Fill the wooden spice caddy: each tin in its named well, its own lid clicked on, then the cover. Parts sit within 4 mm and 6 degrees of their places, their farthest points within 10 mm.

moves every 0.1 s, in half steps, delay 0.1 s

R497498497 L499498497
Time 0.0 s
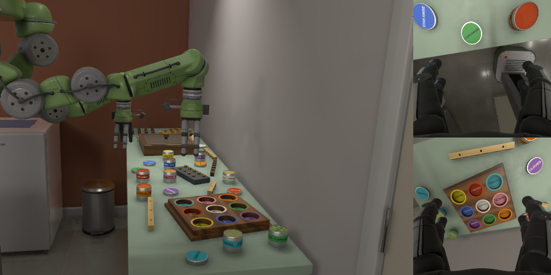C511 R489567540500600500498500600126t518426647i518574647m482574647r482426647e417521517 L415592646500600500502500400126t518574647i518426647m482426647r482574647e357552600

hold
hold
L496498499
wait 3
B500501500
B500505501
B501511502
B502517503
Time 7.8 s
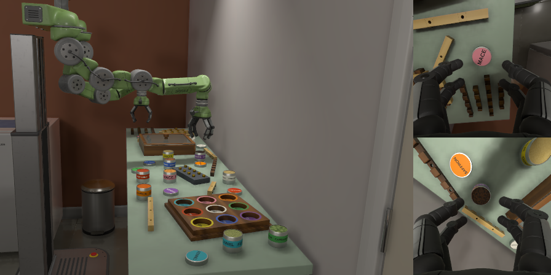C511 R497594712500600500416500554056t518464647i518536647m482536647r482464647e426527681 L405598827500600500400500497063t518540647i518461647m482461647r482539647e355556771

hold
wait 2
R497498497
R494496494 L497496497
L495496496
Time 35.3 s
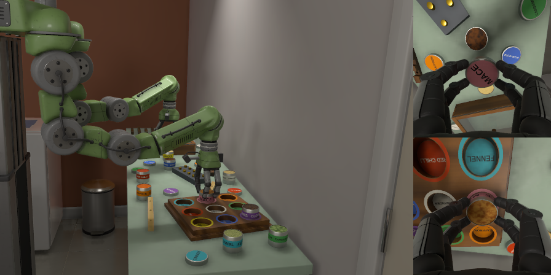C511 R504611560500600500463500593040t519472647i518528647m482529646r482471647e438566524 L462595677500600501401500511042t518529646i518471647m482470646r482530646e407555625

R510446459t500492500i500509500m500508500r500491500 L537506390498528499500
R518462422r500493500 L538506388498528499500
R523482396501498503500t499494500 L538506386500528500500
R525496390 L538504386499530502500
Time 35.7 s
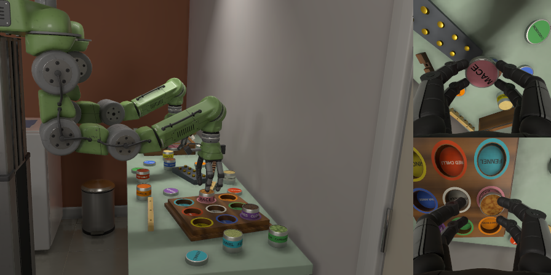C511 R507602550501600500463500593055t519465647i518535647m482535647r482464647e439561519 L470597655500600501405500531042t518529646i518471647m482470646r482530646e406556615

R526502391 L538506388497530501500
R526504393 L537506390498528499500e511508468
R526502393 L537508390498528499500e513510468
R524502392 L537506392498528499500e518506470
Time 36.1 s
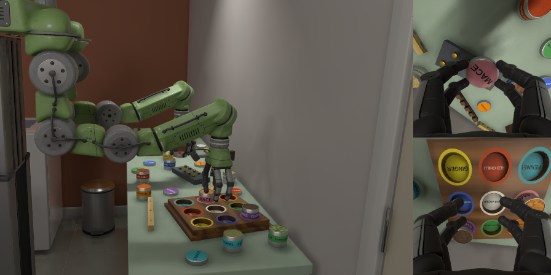C511 R513603527499600501462499592058t518463647i518537647m482537646r482463647e441561511 L478598632500600501413499550042t518529646i518471647m482470646r482530646e408557608

R526500393e510494478 L537504392498528499500e524502472
R524506392e519490462 L537506392498528499500e527496471
R525512396 L537504392498528499500e528494467
R523520402e513498479 L537504392498528499500e534496467
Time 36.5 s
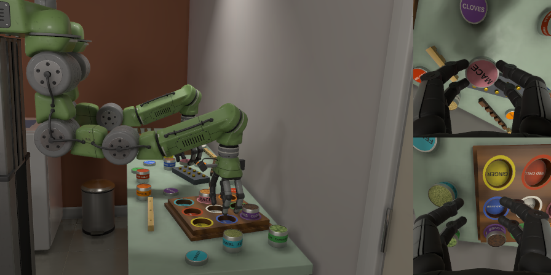C511 R519603505499600501462499592058t518463647i518537647m482537646r482463647e444559503 L486600610500600501425499566042t518529646i518471647m482470646r482530646e413556602

R517524424 L537506390498528499500
R511520449 L538504393499530497500
R505512474498498499500 L536506394499530497500
L536506394498528499500
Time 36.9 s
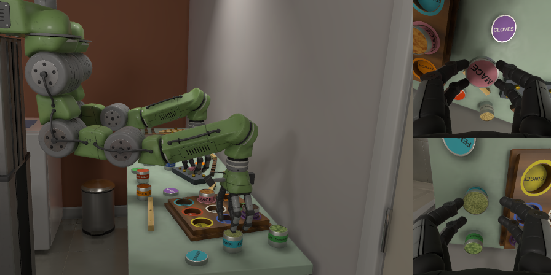C511 R522609491499600501462499592058t518463647i518537647m482537646r482463647e447560498 L495601587500600501441499580042t518529646i518471647m482470646r482530646e421556594

L536506394498528499500
L535506398498526499500
L528506419499522497500
L519504445499516497500
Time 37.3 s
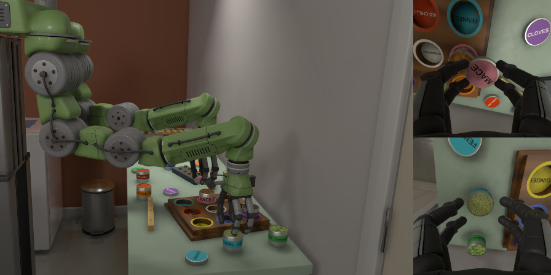C511 R522609490499600500461500592058t518463647i518537647m482537646r482463647e447560498 L502603565499600500457499590042t518529646i518471647m482470646r482530646e430553584

L509504473499510497500
hold
hold
hold
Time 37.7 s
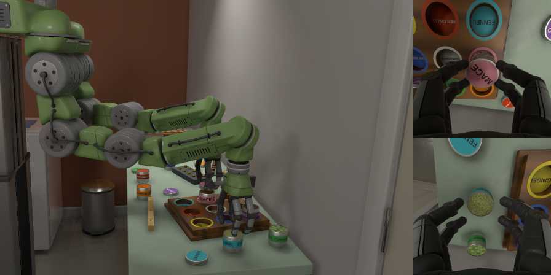C511 R522609490499600500461500592058t518463647i518537647m482537646r482463647e447560498 L505604560500600500463500593042t518529646i518471647m482470646r482530646e431553583

hold
L497498501
R499500502 L497498503
R499498504 L496498505
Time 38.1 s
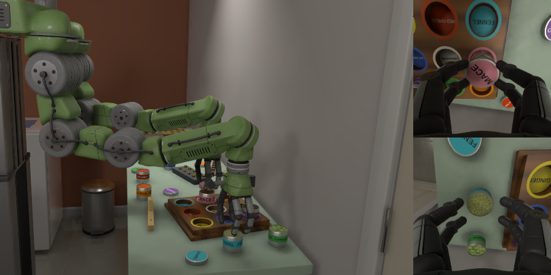C511 R522609490499600500461500592058t518463647i518537647m482537646r482463647e447560498 L505604560500600500463500593042t518529646i518471647m482470646r482530646e431553583

hold
hold
hold
hold
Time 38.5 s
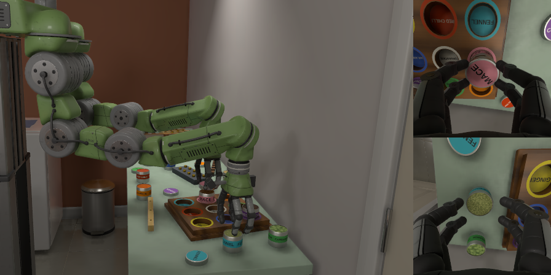C511 R523609491499600500461500592058t518463647i518537647m482537646r482463647e447560498 L504604560500600500463500593042t518529646i518471647m482470646r482530646e431553583

R495516496t500505500i500495500m500495500r500505500 L498512499
R492530491501500498500e491508495 L498524499
R494532494t500505500i500495500m500495500r500505500 L498526499
R497520497t500505500i500495500m500495500r500505500 L497520501
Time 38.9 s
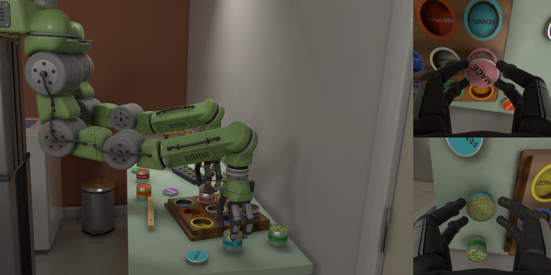C511 R522613489500600500461500592049t518468647i518532647m482532647r482468647e446561498 L505607560500600500463500593042t518529646i518471647m482470646r482530646e431554583

R497512501t500505500i500495500m500495500r500505500 L496516501500500500500
R497502501t500505500i500495500m500495500r500505500 L495516503
Rt500505500i500495500m500495500r500505500
Rt500501500i500494500m500501500r500501500
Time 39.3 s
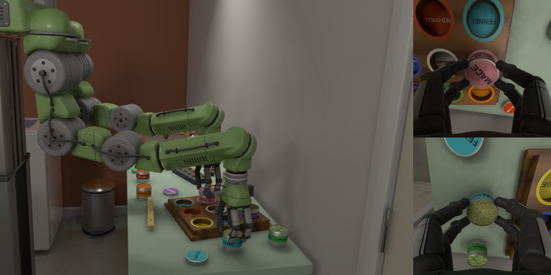C511 R522615489500600500461500592039t518473647i518528647m482528647r482472647e445562498 L505610560500600500463500593042t518529646i518471647m482470646r482530646e431555583

Rt500503499i500495499m500495499r500505499
Rt500507498i500490497m500489497r500510497 L497504501
Rr500511497
Rm500491498
Lt500493498i500510497m500510498r500491498
L497502501t500498500i500503500m500503500r500497500
L497500503t500501500i500499500m500499500r500501500
Lt500501500i500499500m500499500r500501500
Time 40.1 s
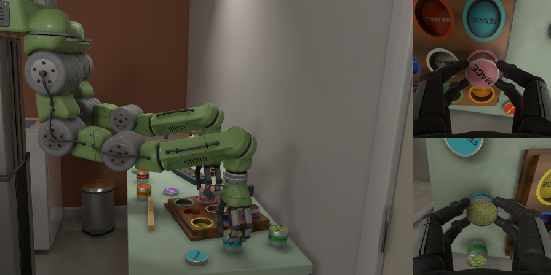C511 R522615489500600500461500592037t518474647i518526647m482527646r482473647e445562498 L505609560500600500463500593045t519531646i518469647m482469646r482532646e431555583

L497496503t500502500i500498500m500498500r500501500
L497478501t500502500i500498500m500498500r500502500
L497464501t500504500i500496500m500496500r500504500
L496470501
Li500497500r500501500
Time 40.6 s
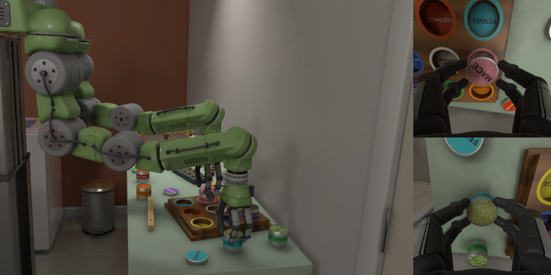C511 R522615489500600500461500592037t518474647i518526647m482527646r482473646e445562498 L505605560500600500463500593051t519534646i518466647m482466646r482535646e431553583

hold
L499496502
hold
L497498501t500502500i500498500m500498500r500502500
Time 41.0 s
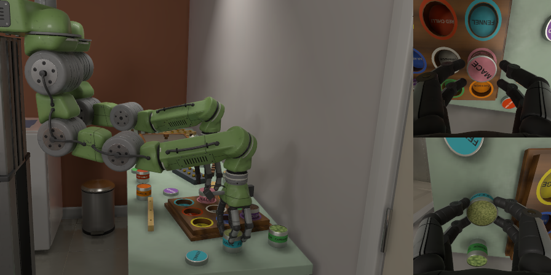C511 R522615489500600500461500592037t518474647i518526647m482527646r482473646e445562498 L505604560500600500463500593054t519535646i518465647m482465646r482535646e431552583

hold
Li500499500m500499500
L497496501
hold
hold
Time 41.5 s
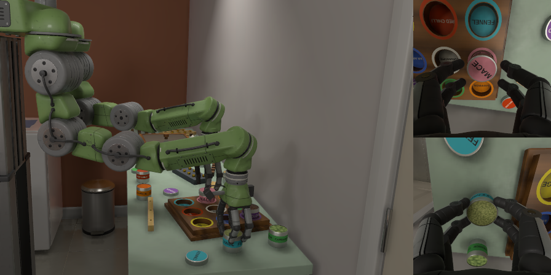C511 R522615489500600500461500592037t518474647i518526647m482527646r482473646e445562498 L505604560500600500463500593057t519537646i518463647m482463646r482537646e431552583

L496498507502500501500
L486492535515500505500
L478488560526500511500
L481498549520500509500
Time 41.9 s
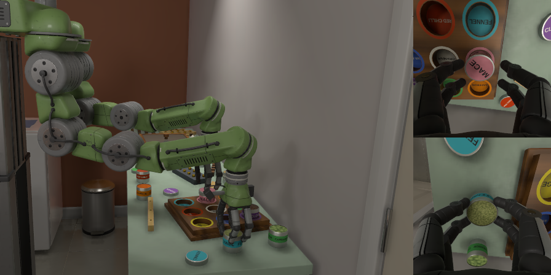C511 R522615489500600500461500592037t518474647i518526647m482527646r482473646e445562498 L503603564498600507463493593057t519537646i518463647m482463646r482537646e431551583

L490512522509500503500
L496528507
R497494501 L497534501
R497482501 L497536501
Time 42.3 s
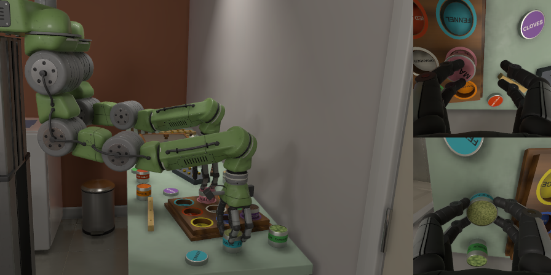C511 R522615489500600500461500592037t518474647i518526647m482527646r482473646e445562498 L502606569495599513463486592056t519537646i518465646m482465646r482537646e431552583

R499466502 L496542505i500497501m500497501
R501446503 Li500494502m500495502
R501430509 L495534509i500492503m500492503
R485430537t500507498i500490497m500490498r500511497 L494520511i500491504m500491503
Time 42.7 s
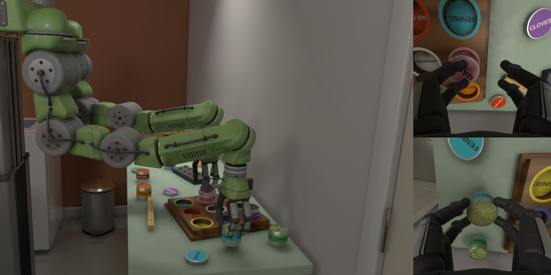C511 R521607489501600500461500592037t518474647i518526647m482527646r482473646e446557498 L502607568497599511463489592052t519537646i518469644m482469644r482537646e431553584

R466440569t500508498i500489497m500488497r500512497 L492504510i500489505m500490504
R451460589t500509497i500487496m500487496r500514496 L493488508i500489504m500489503
R446474596499502502500 L499476510i500490503m500491503
R441488598 L511468535502500501500m500493501
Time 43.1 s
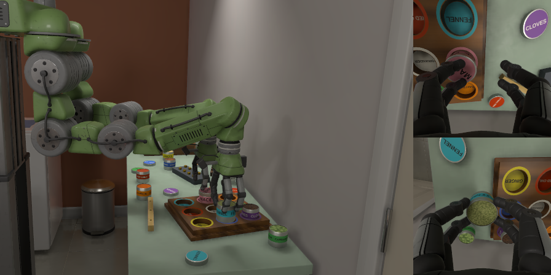C511 R514596503501600500461500592036t518474646i518526646m482526646r482473646e438555504 L502605569495599512463487592060t519537646i518461648m482460648r482537646e431551584

R439494600m500488497 L525466570499500497500i500502499m500502499
R436498601 L531484591494500498500i500505498m500505498
R438500602 L534502598494500498500i500505498
R440502602 L536512599494502498500i500503499m500503499
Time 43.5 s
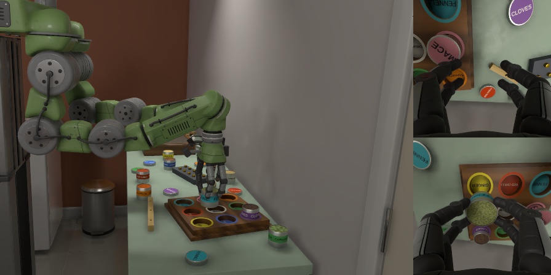C511 R503595523501600500462500592036t519474646i518526646m482526646r482473646e429557510 L507601583495599510463489592060t519537646i518461647m482461647r482537646e435549591

R443500601 L537512597495502496500
R441500598 L537510595495502496500m500501500
R443500595500502500500 L536510594495500496500
R453504575 L536512594495500496500
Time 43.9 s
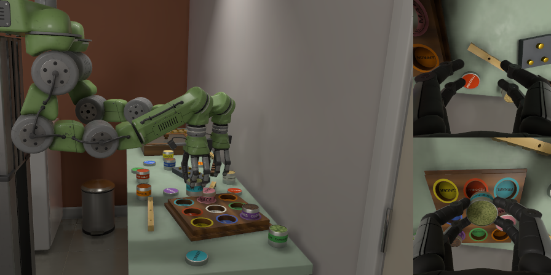C511 R491595543501600500462501592036t519474646i518526646m482526646r482473646e423559515 L515604603497600506464493593058t519537646i518463647m482463646r482537646e441549601

R466510552e492504512 L536512594495502496500
R481508525501500503500 L537510595495502496500
L536510593495500496500
L528510573497500495500
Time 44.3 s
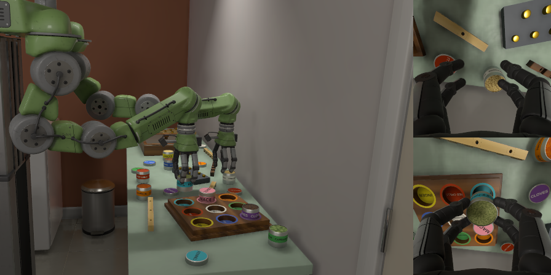C511 R485597553500600499463501593036t519474646i518526646m482526646r482473646e422559516 L523606623498600501465498594058t519537646i518463647m482463646r482537646e449545612

L517508548497500495500
L507504523
hold
hold
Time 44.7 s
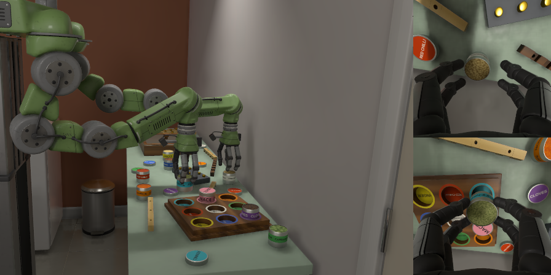C511 R485597553500600500463500593036t519474646i518526646m482526646r482473646e422559516 L527608632500600499465500594058t519537646i518463647m482463646r482537646e451543616

hold
hold
hold
L497498497
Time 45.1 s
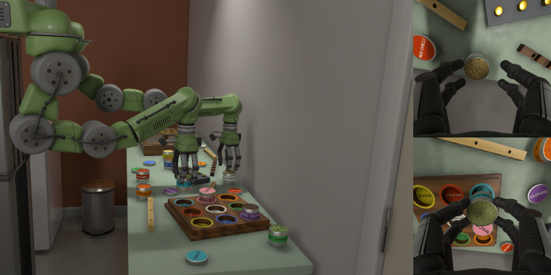C511 R485597553500600500463500593036t519474646i518526646m482526646r482473646e422559516 L527608632500600500465500594058t519537646i518463647m482463646r482537646e451543616

hold
R498498499 L497498497
hold
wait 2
R496530499e504498501 L501516492t500495500i500505500m500505500r500495500e510490497
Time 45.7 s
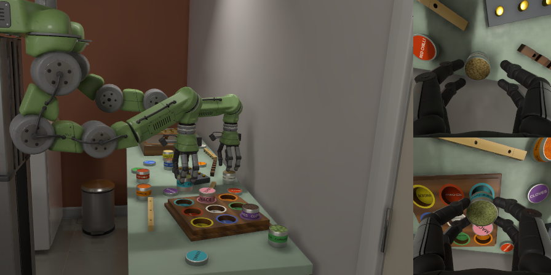C511 R485597553500600500463500593036t519474646i518526646m482526646r482473646e422559516 L527608632500600500465500594058t519537646i518463647m482463646r482537646e451543615

R497560497 L504532487
R497564497 L503534486t500495500i500505500m500505500
R497546497 L500524494t500496500i500505500m500505500r500495500
R498530499 L497510497t500496500i500505500m500505500
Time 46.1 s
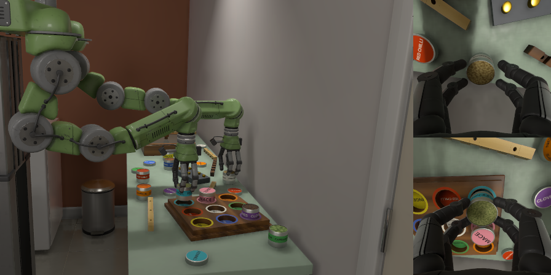C511 R485607552500600500463500593036t519474646i518526646m482526646r482473646e420564515 L528614630500600500465500594048t519532646i518468647m482468646r482532646e453542615

R496522499 Lt500496500i500505500m500505500r500495500
R496516499 L496498499t500496500i500505500m500505500r500496500
R496510499 Lt500496500i500505500m500501500r500499500
R498506499 L496498499t500499500i500502500m500502500r500498500
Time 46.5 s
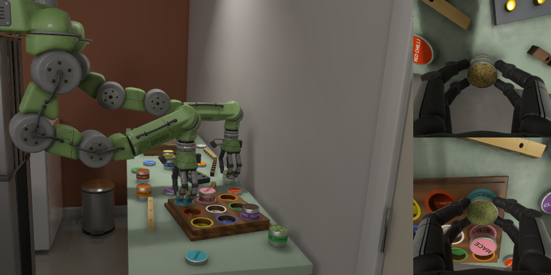C511 R485612552500600500463500593036t519474646i518526646m482526646r482473646e420567515 L528615630500600500465500594039t519527646i518473647m482472647r482529647e453542615

Lt500496499i500507498m500508498r500493498
Lt500494498i500510497m500511497r500489497
hold
Lm500509498r500491498
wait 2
L496496501r500490498
Lm500510498
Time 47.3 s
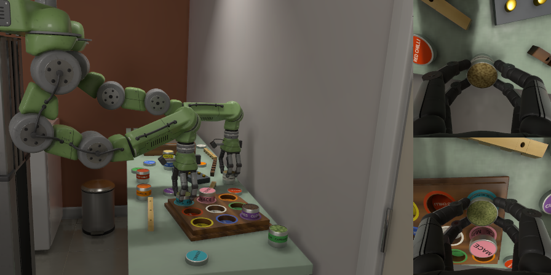C511 R485612552500600500463500593036t519474646i518526646m482526646r482473646e420567515 L528615630500600500465500594036t519526646i518474646m482473646r482528646e453543615

Lt500494499i500510498
hold
Li500510497r500489497
Rt500504499i501494499m501494499r501507499 L496488499t499493498m500511497
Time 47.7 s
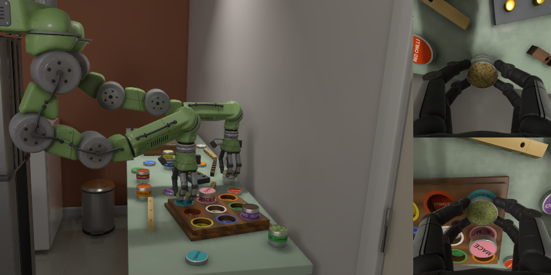C511 R485612552500600500463500593036t519474646i518526646m482526646r482473646e420567515 L528615630500600500465500594036t519526646i518474646m482473646r482528646e453543615

Rt500499500i500499500m500499500r500501500 L496474499i500511497r500488497
R498498499i500501500m500501500r500499500 L497454497
Rt500499500i500501500m500502500r500499500 L497436497
R498482499t500498500i500502500m500502500r500498500 L493432477t500492498i500512497m500513497r500487497
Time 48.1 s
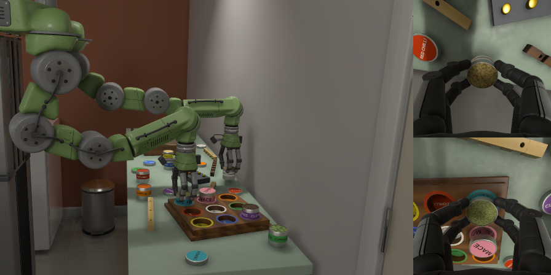C511 R485612553500600500463500593039t519472646i518527647m482528646r482471647e420567515 L528607630500600500465500594036t518526646i518474646m482473646r482528646e452540615

R498456499t500497500i500503500m500503500r500498500 L486446440
R507444479t500491500i500510500m500508500r500491500 L478466410
R522452442t500488500i500513500m500512500r500488500 L475478399501500503500e483512450
R534468412i500510500 L476484395
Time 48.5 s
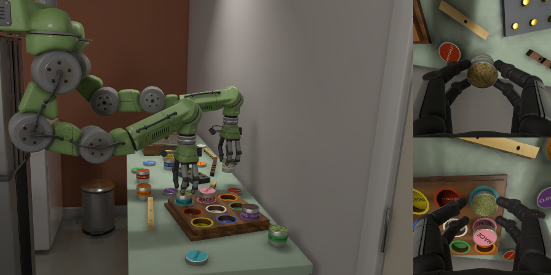C511 R487603548500600500463500593057t519463646i518536647m482536646r482464647e421561514 L525599615500600500465500594036t519526646i518475646m482474646r482528646e448541607

R540480402r500495500 L479486394
R540490402 L478488396
R540488402e522500478 L480488396
R539488403e526502479 L480488398
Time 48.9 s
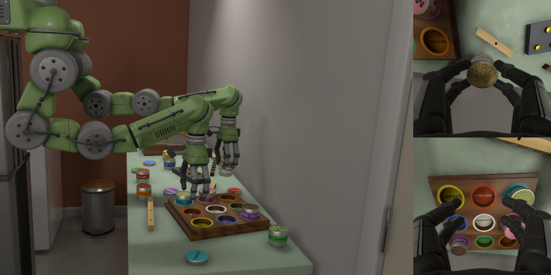C511 R496600527500600500463500593066t519459646i518541647m482541646r482459647e424559509 L521596593500600501465499594036t519526646i518475646m482474646r482528646e444542596

R539488403e532498479 L477492399498498499500
R539488403e536490476 L477494399
R537490403e536486474 L477500399e496498475
R539488403e539486473 L480498398499500502500e499496453
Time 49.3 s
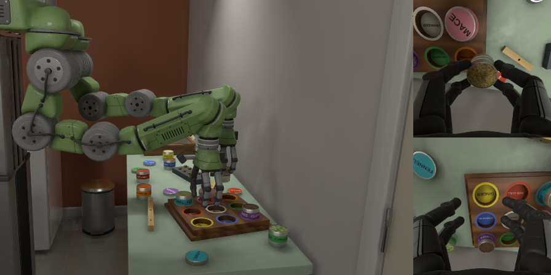C511 R505598507499600500463500593066t519459646i518541647m482541646r482459647e430557504 L517595572500600500464500593036t519526646i518475646m482474646r482528646e442541587

R539490403 L478498397e500490451
R535490417 L477498399500498500500
R524490436 L479496400
R513494462 L479502413
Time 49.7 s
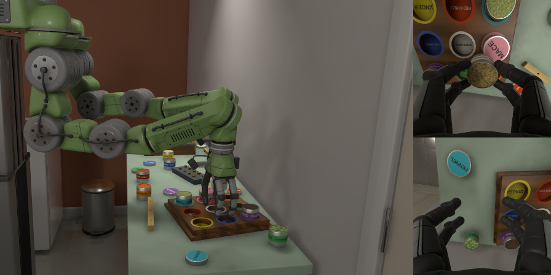C511 R512597489499600500463500593066t519459646i518541647m482541646r482459647e438554498 L514596550500600501463499593036t519526646i518475646m482474646r482528646e441539577

L484506435
L489508465
L494502487
R497498503
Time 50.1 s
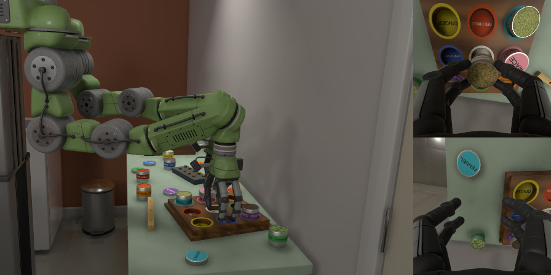C511 R513596487500600500463500593066t519459646i518541647m482541646r482459647e439554498 L512597541500600501463499593036t519526646i518475646m482474646r482528646e441538572

R497498501
hold
hold
hold
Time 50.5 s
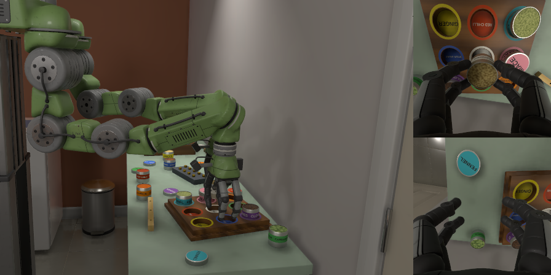C511 R513596487500600500463500593066t519459646i518541647m482541646r482459647e439554498 L512597541500600500463499593036t519526646i518475646m482474646r482528646e441538572

L497498503
hold
hold
L497498503
hold
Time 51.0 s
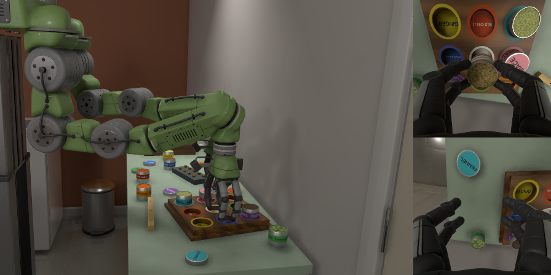C511 R513596487500600500463500593066t519459646i518541647m482541646r482459647e439554498 L512597541500600500463500593036t519526646i518475646m482474646r482528646e441538572

L497502501
L497528501
L499554502
L497558501
L497540501
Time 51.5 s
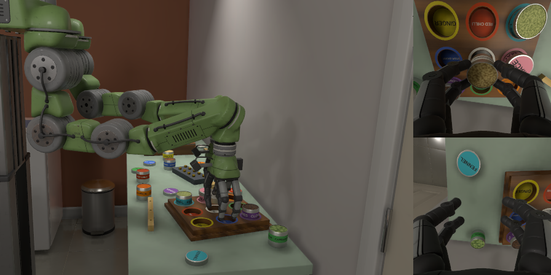C511 R513596487500600500463500593066t519459646i518541647m482541646r482459647e439554498 L512605541499600501463499593036t519526646i518475646m482474646r482528646e441542572

L497528501
L497522501
L497516501
L497510503
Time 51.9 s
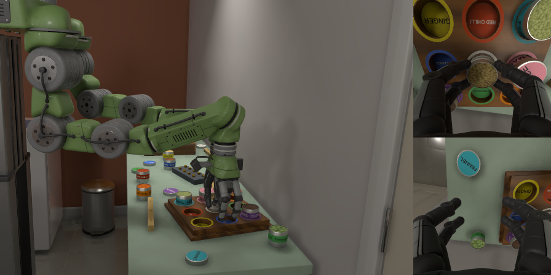C511 R513596487500600500463500593066t519459646i518541647m482541646r482459647e439554498 L512611541500600501463499593036t519526646i518475646m482474646r482528646e441545572

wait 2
Rt500501500i500499500m500499500r500501500 L496500501t500493498i500509498m500509498r500490498
Lt500498499i500503499m500503499r500497499
L497498501t500501500i500499500m500499500r500501500
Lt500501500i500499500m500499500r500501500
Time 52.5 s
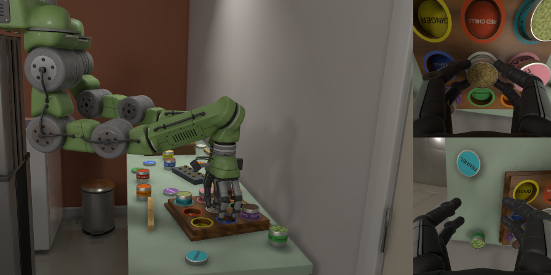C511 R513596487500600500463500593065t519459646i518540647m482541646r482460647e439554498 L512612541500600500463500593038t519528646i518473646m482472646r482529646e441545572

Lt500502500i500498500m500498500r500501500
Lt500502500i500498500m500498500r500502500
Lt500506500i500493500m500494500r500506500
Lt500508500i500491500m500492500r500508500
Lr500506500
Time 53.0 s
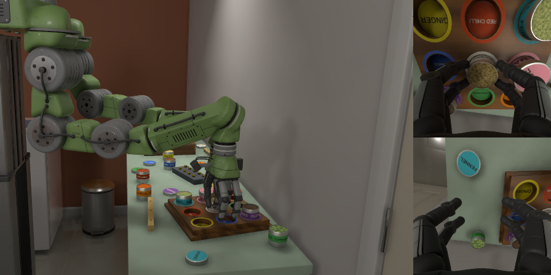C511 R513596487500600500463500593065t519459646i518540647m482541646r482460647e439554498 L512612541500600500463499593047t519532646i518469646m482469646r482533646e441545572

Lr500503500
hold
hold
L496492501
L496470501
